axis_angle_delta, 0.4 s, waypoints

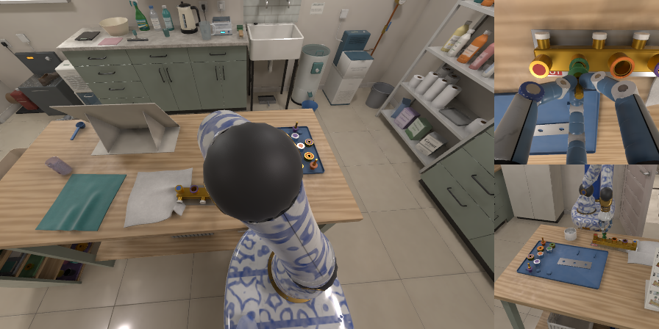R 363 196 993, 0 0 -100, 56 83 0, 4, tips 0 -8 146, 11 6 146, -8 5 146. Base. Head -4 54. Camera 13 146 1588, 59 -4 -81, -7 -100 0

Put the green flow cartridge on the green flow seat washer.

position: 0.0 0.0 -1.5; rotation: 0.44 -0.90 -0.01 0.1; gripper: 0.0; thumb: 0.0 1.2 -0.7; index: -1.6 -0.9 -1.0; middle: 1.7 -0.7 -1.0
base: 0.0 0.0 0.0
